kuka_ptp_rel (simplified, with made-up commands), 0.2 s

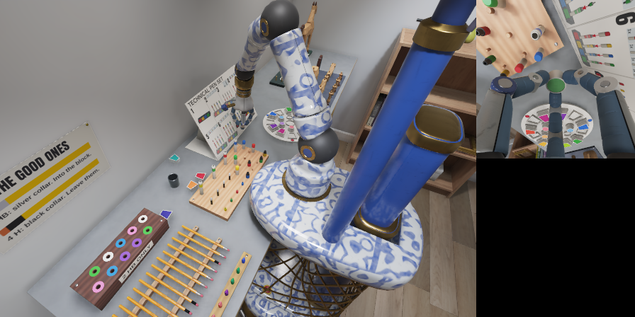R joints 17 29 -19 114 16 39 13, 414 -222 135, 1 1 -100, 51 -86 0, 22, tips 0 -18 146, 16 10 146, -18 10 146. Torso joints 580. Base. Camera 10 593 822, 33 -63 -70, -88 -47 2

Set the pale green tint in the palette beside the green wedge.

PTP_REL {A1 7.97, A2 2.09, A3 -0.35, A4 -4.21, A5 0.66, A6 2.58, A7 -7.07}
GRIP(7.4)
SET_middle({middle_x 1.1, middle_y -0.1, middle_z -1.1})
